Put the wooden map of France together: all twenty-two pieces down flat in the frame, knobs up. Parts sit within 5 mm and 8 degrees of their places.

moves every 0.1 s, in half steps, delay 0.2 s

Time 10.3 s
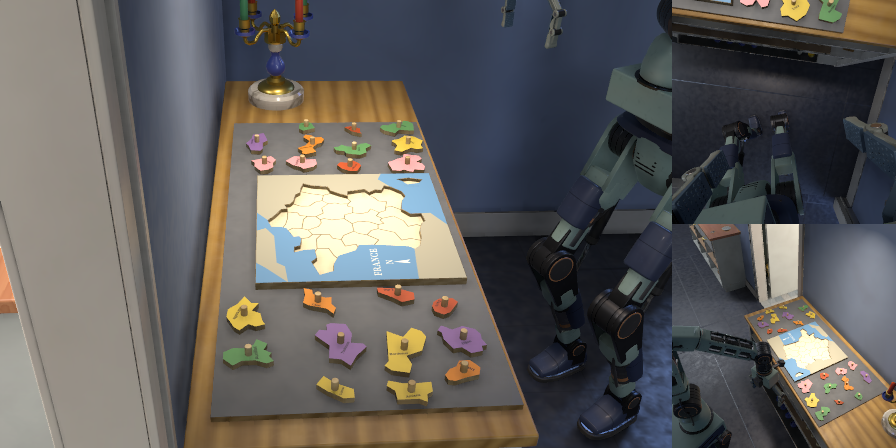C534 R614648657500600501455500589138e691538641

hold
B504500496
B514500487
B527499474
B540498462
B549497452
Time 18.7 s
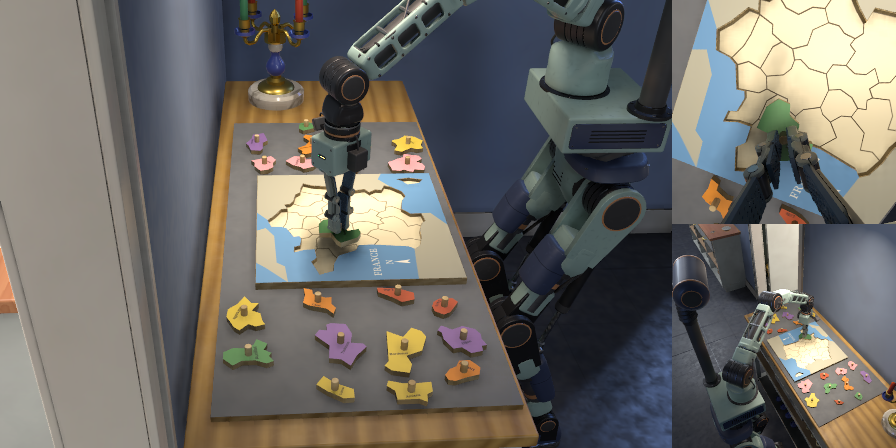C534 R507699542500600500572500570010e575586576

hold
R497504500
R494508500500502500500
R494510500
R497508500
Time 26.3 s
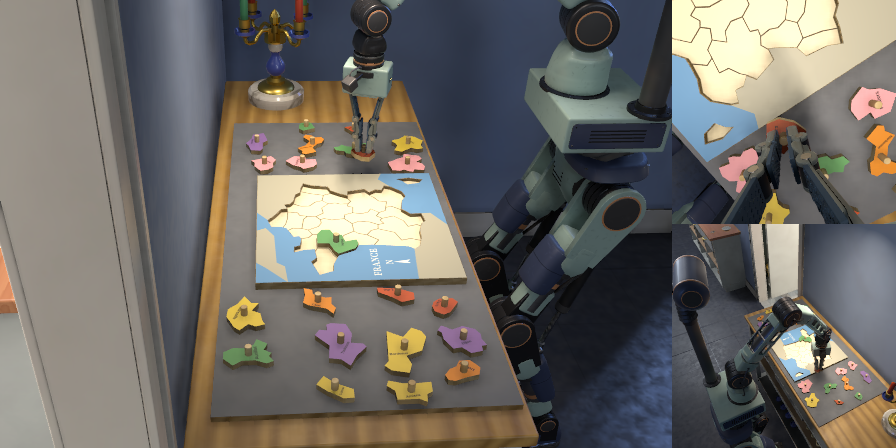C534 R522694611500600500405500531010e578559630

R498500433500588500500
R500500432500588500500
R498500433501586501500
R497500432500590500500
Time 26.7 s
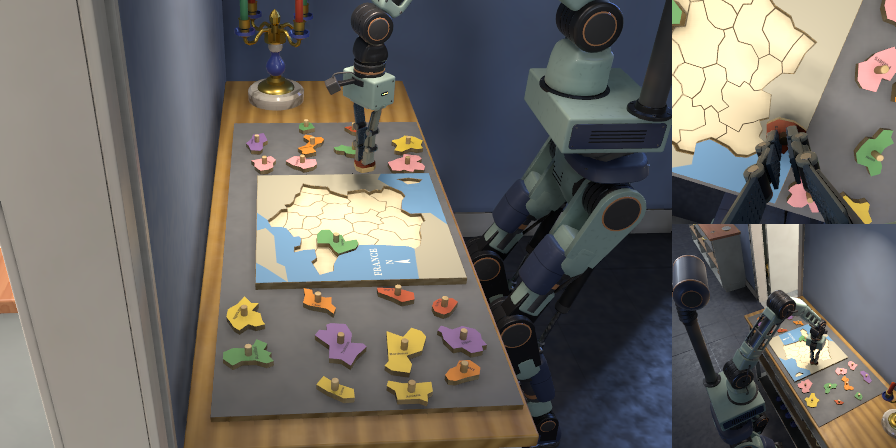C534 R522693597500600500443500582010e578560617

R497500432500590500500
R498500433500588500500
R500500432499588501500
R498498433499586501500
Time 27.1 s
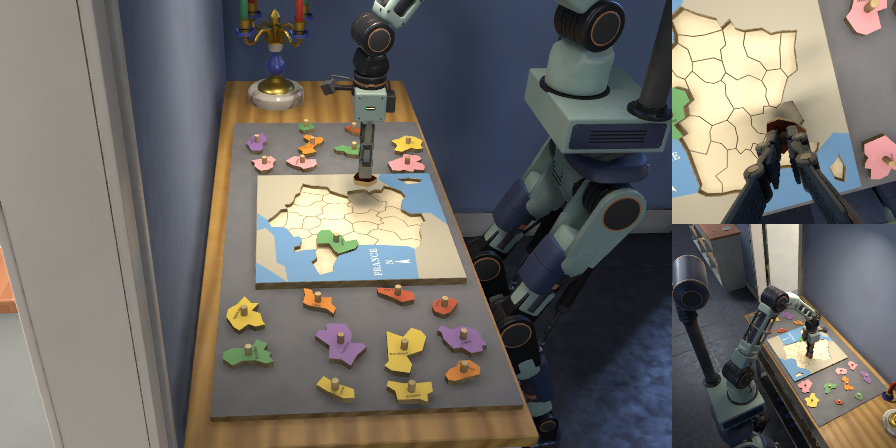C534 R521693582500600500506500600010e580562603

R497500435499586501500
R498500439500578500500
R499502449500566500500
R500510465499550501500
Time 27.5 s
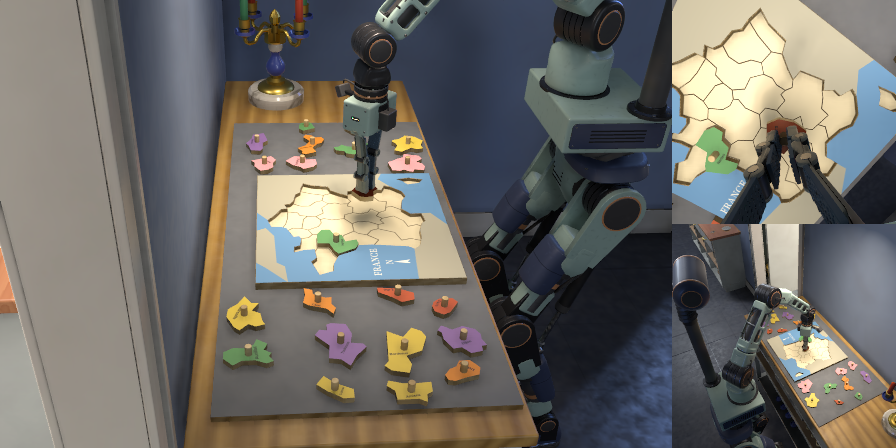C534 R521693568500600500566500575010e583566590

R500522476499536501500
R499528487500518500500
R500530494500506500500
R500518497
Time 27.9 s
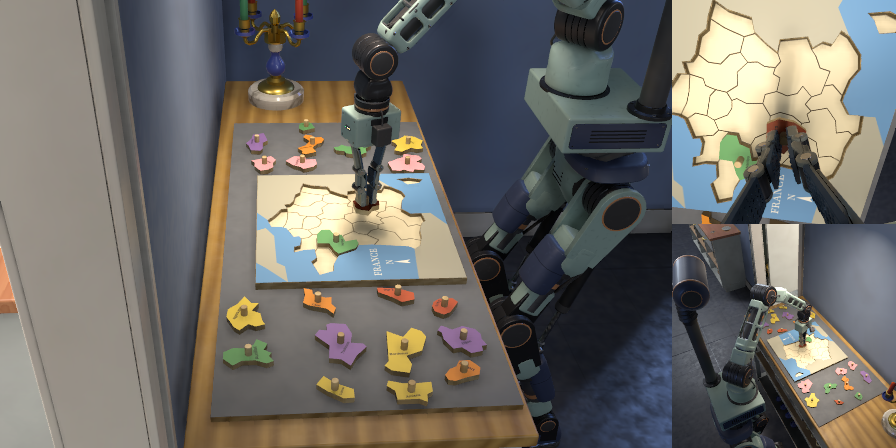C534 R521696559500600500590500543010e584570583

hold
R500500500500500500500
hold
hold
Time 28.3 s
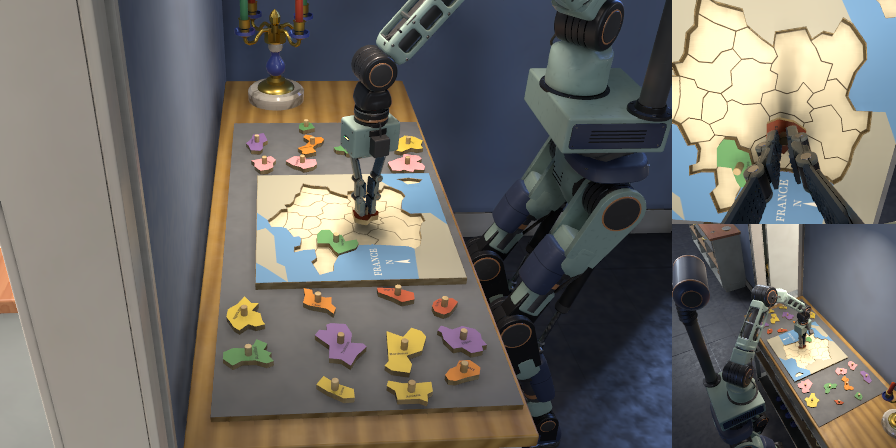C534 R521700558500600500591500541010e583572581

R500504500
R500510500
R500516500
R500516500
R501516501
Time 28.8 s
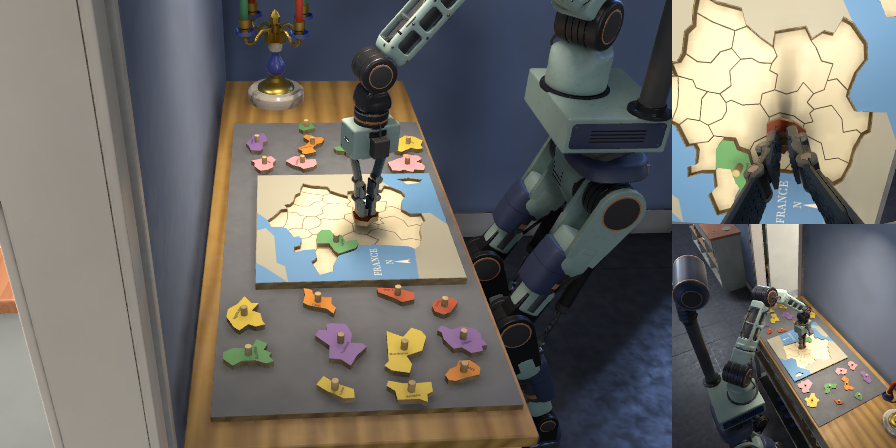C534 R521701558500600500591500541010e583573581

R501516501
R499510501
R499504501
R500500500
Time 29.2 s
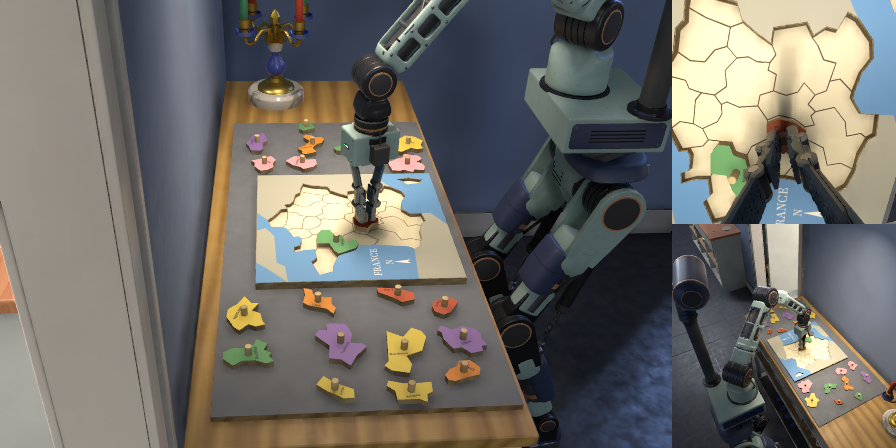C534 R521704558500600500591500541010e582575580

hold
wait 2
R500500500500500500514
hold
hold
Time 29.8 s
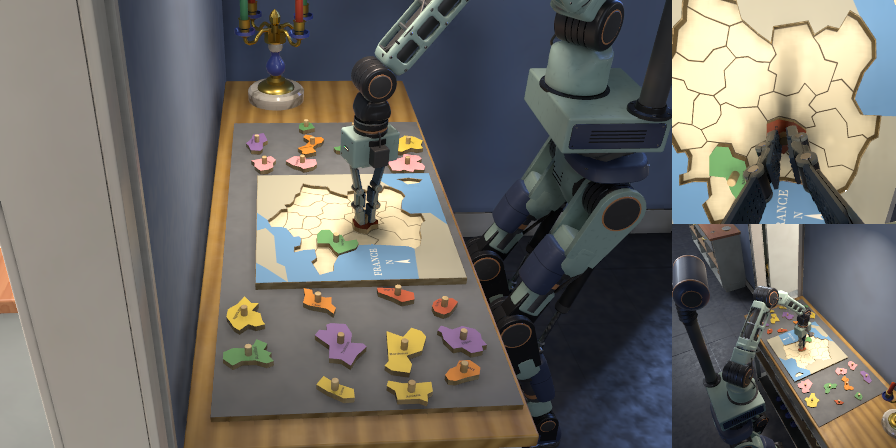C534 R521705559500600500591500541010e581575580

hold
R500488500
R500468500
R501462504500498500500
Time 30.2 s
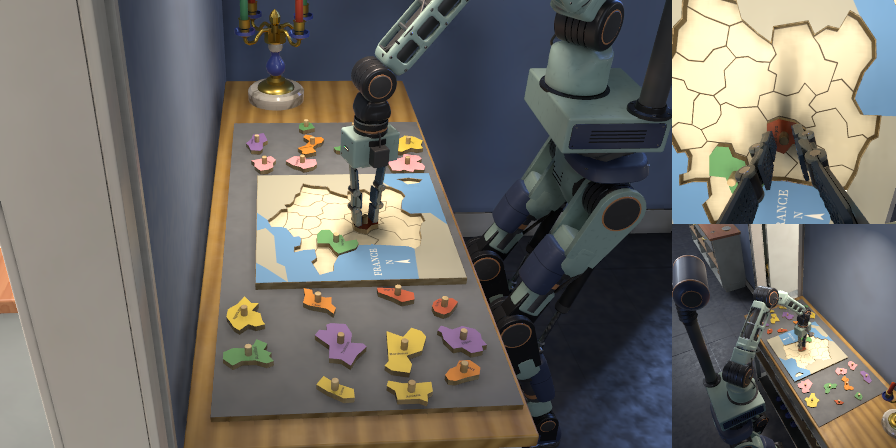C534 R521705558500600500591500541024e581575580

R505472512500492500500
R513484529501478499500
R521492552501462499500
R528496572500448500500
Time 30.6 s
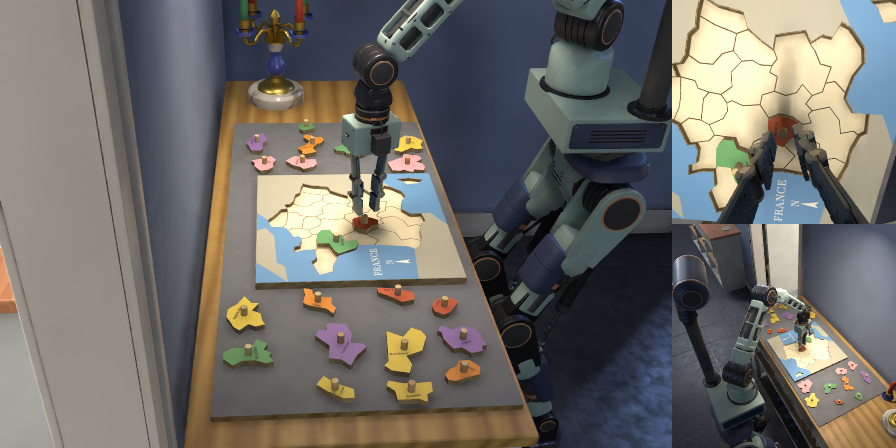C534 R521698560500600500590500543024e584571582

R536498589500436500500
R541498598500430500500
R541500601501426499500
R541500601501426499500
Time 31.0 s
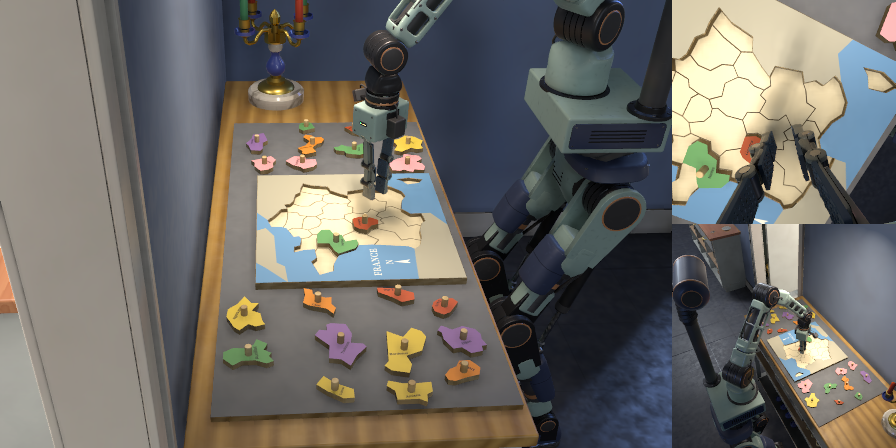C534 R527697574500600500568500573024e585563593

R541500601501426499500
R543500602501426499500
R543500599500426497500
R539500592500430497500
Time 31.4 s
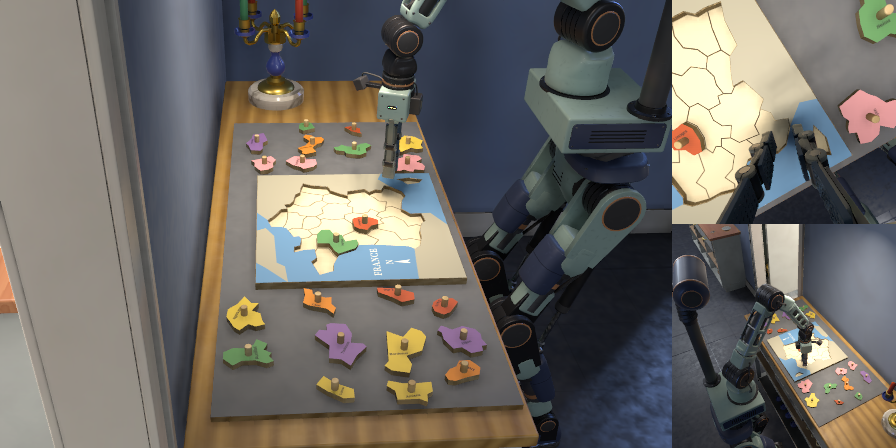C534 R537697596499600500519500598024e586556609

R534500581501440499500
R529504563500452500500
R519510545500466500500
R510516529501480499500
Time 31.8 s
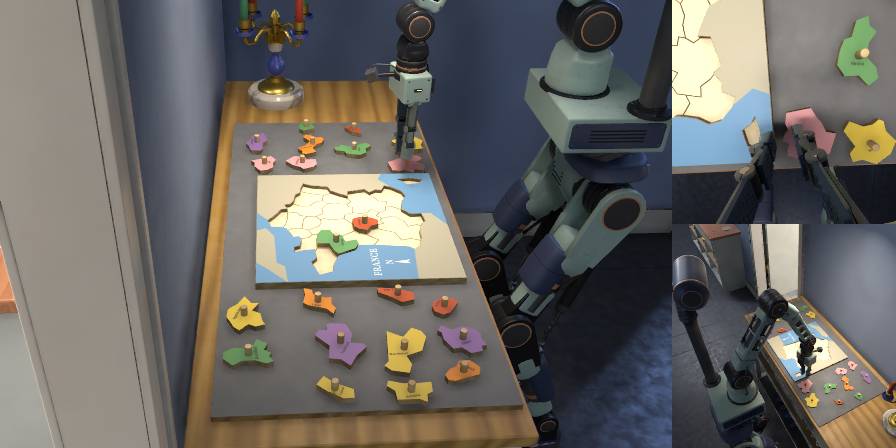C534 R545697617500600500467500594024e589551624

R507518513501490499500
R501514504
R500506500
hold
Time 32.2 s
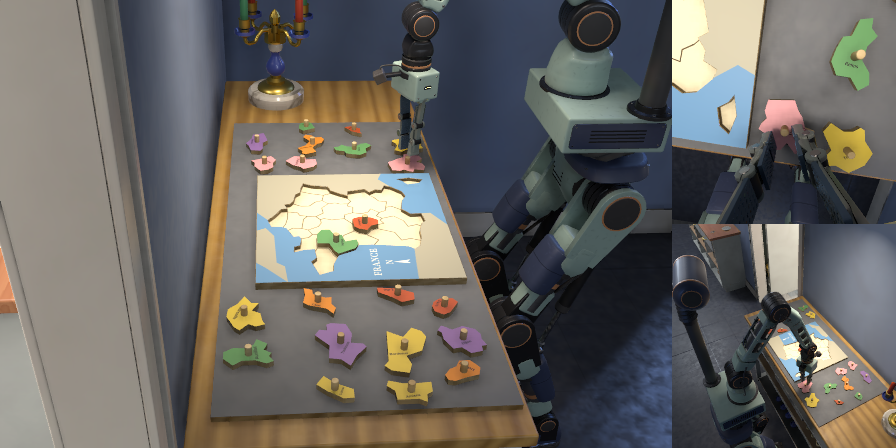C534 R548700623500600499451501587024e588552629

hold
hold
R500514500
R501528501
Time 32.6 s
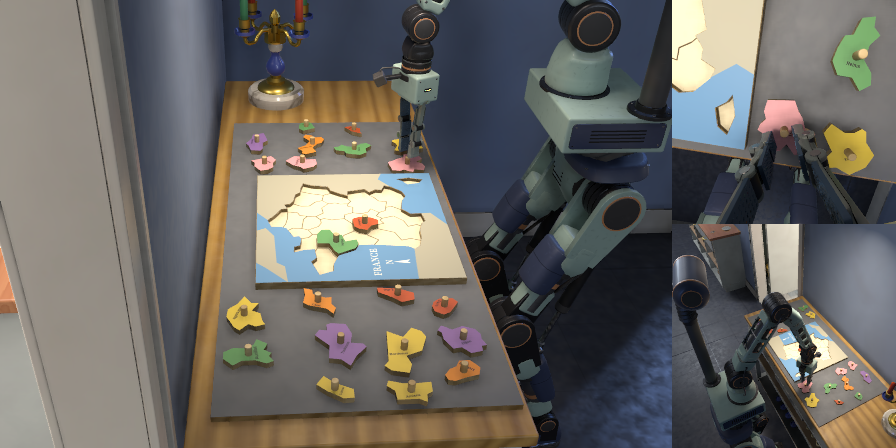C534 R548701623500600500451500587024e587553629

R499528501
R499520501500500500475
R500512500
hold
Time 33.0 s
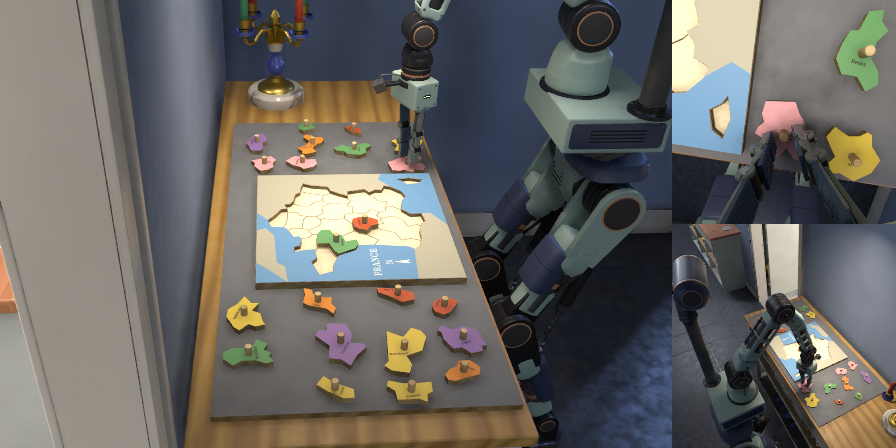C534 R548705623500600499451501587024e583555629

hold
hold
hold
R500496500
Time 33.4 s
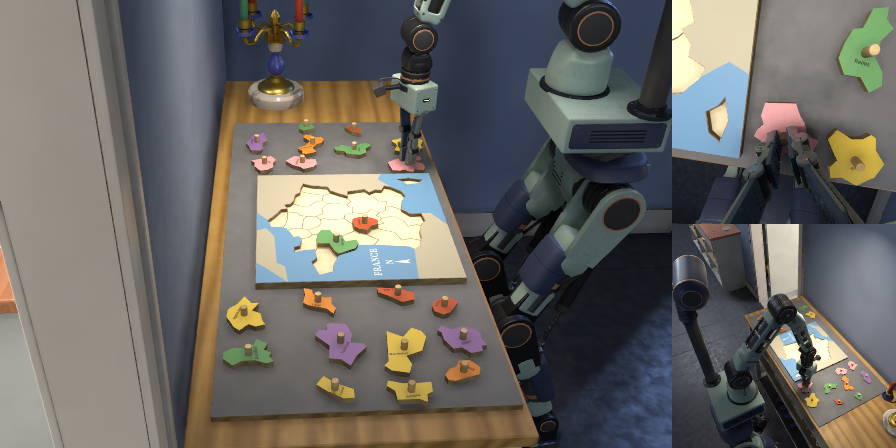C534 R548707623500600499451500587011e582556629

R500476500
R500456500
R496448493500506500500
R491452484500516500500
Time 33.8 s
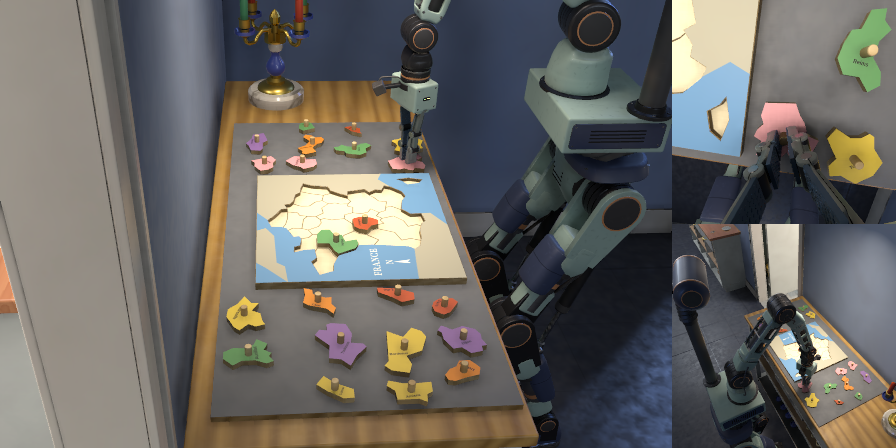C534 R548705623500600500451500587010e584555629

R480466467500532500500
R469478452500548500500
R460490436501564499500
R455496425500574500500
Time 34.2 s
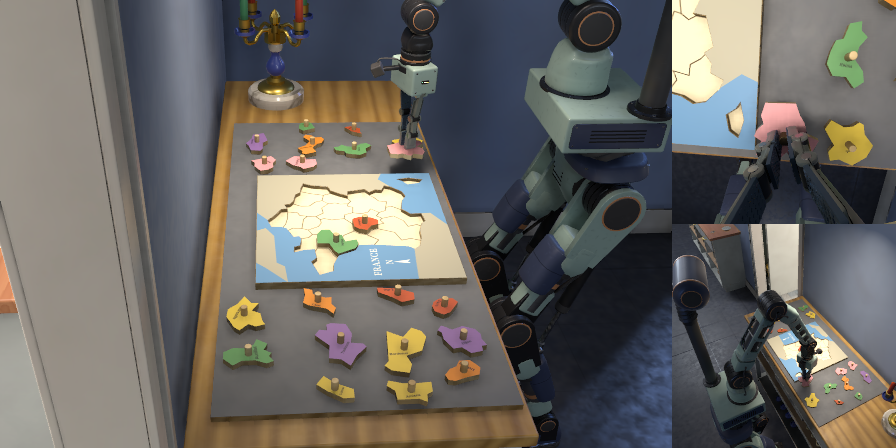C534 R546695620500600500462500593010e591550627

R452500422500578500500
R454500423499578501500
R452500422500580503500
R452500424500578503500
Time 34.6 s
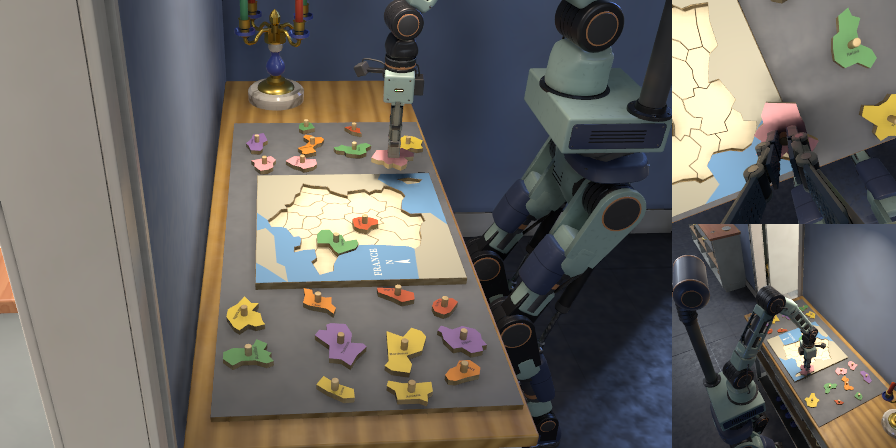C534 R537693605501600500515499599010e588553615

R457500430499568501500
R466502442499558501500
R473510456499546501500
R481520471500530500500
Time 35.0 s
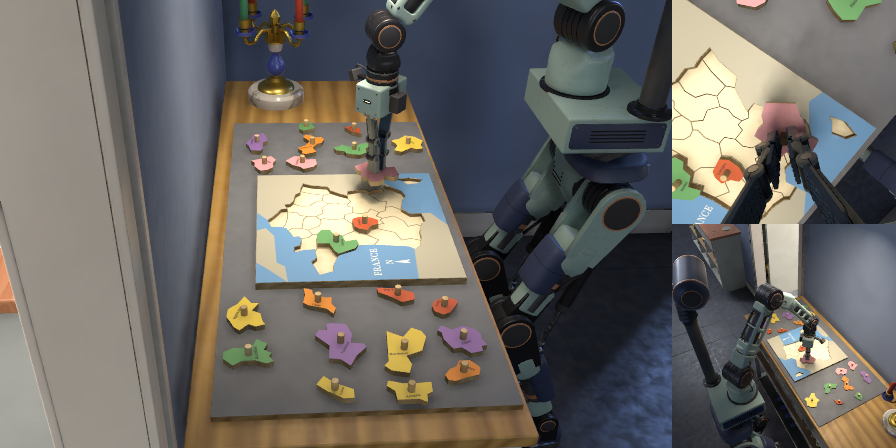C534 R526694588500600500566499575010e584559601

R489528485500516500500
R497528494499506501500
R501516499
hold
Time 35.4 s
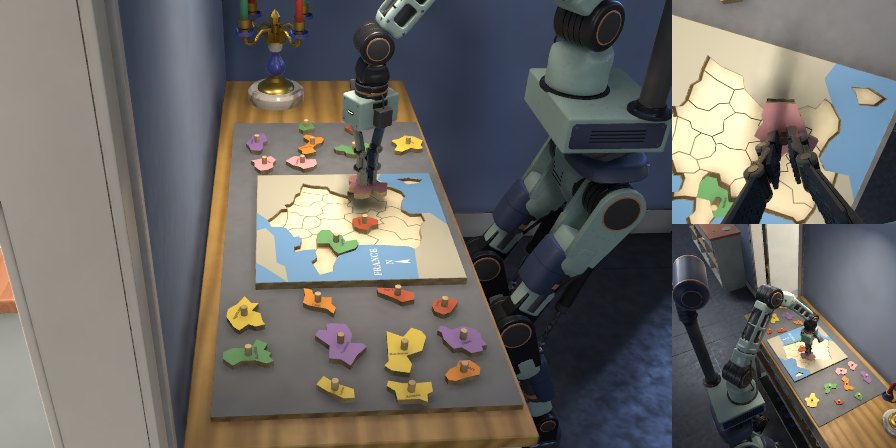C534 R522698581501600500583499556010e581565594

R500500500
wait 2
R500506500
R500512500
R499516501
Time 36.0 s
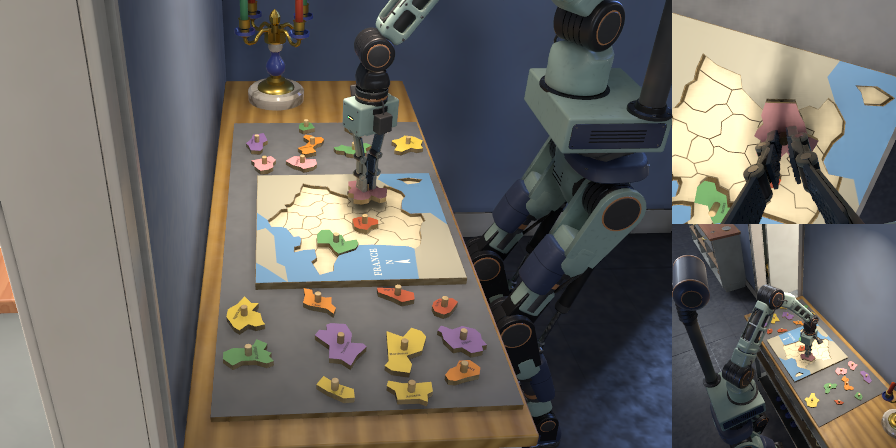C534 R522700581500600500583500556010e581566594

R499516501
R500516500
R500516500
hold
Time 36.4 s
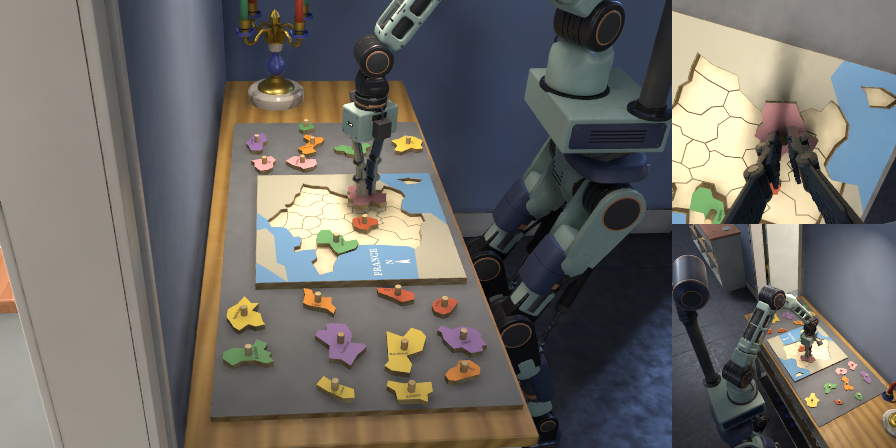C534 R522703581500600500583500556010e579567594

R500502500
hold
hold
R500500500500500500513
hold
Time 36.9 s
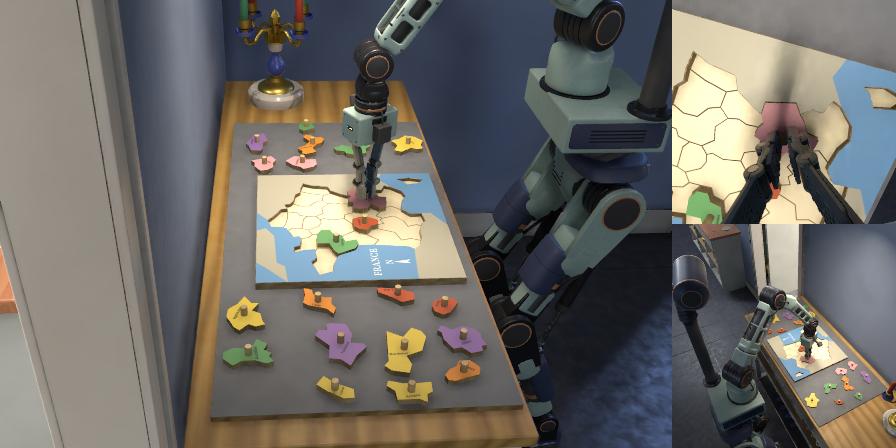C534 R522705581500600500583500556010e578568593

hold
hold
R500490500
R500470500
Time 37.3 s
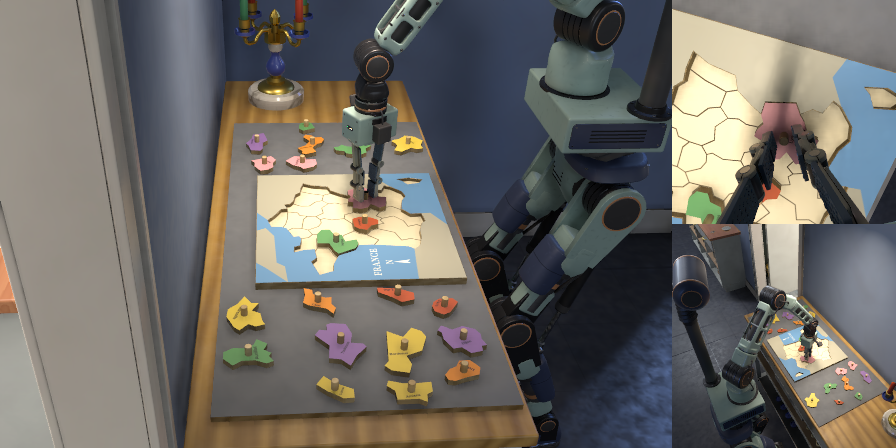C534 R522705581500600500583500556024e578568593

R497462506500502500500
R490472512500504500500
R476486527500508500500
R460492548501514499500
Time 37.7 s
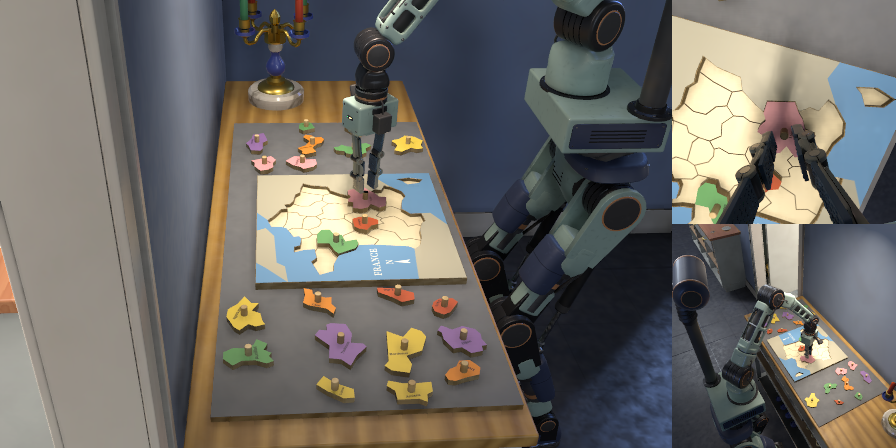C534 R522699582500600500583500555024e580566595

R443494569501520499500
R430498584500526500500
R423500596499528501500
R420502599500528500500
